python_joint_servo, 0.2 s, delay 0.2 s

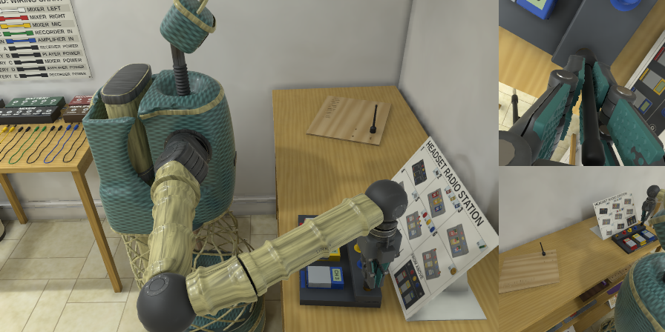R joints 122 83 72 112 -81 -101 105, 590 -532 108, 1 0 -100, 97 25 1, 8. Torso joints 511. Base. Camera 388 -1216 901, -9 82 -57, 100 8 -5
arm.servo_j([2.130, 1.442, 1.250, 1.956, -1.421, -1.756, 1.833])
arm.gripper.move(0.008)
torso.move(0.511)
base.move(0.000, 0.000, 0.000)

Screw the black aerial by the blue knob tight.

arm.servo_j([2.079, 1.460, 1.311, 1.981, -1.429, -1.772, 2.663])
arm.gripper.move(0.000)
torso.move(0.512)
